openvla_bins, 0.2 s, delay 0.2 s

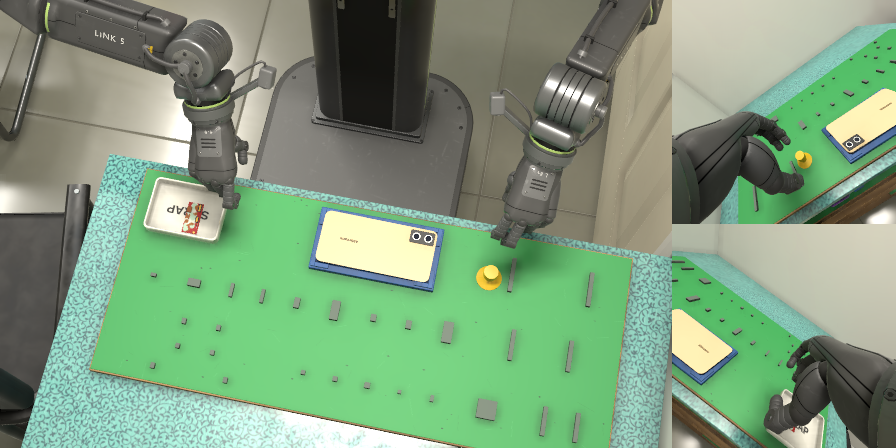R -128 -58 1433, 24 34 91, -13 94 -32, 26, tips 13 13 90, 13 66 91, 6 36 62, -8 34 55, -18 32 50. L 223 -11 1399, -14 30 94, 21 -92 32, 40, tips 12 -13 105, 20 -65 105, 5 -66 105, -8 -34 55, -18 -33 50. Base. Camera 1462, -3 -33 -94

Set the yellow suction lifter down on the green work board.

128 128 128 128 128 128 82 128 128 128 128 128 128 128 128 128 128 128 128 128 128 128 128 128 128 128 128 128 126 128 128 128 128 128 128 128 128 128 128 128 128 128 128 128 128 128 128
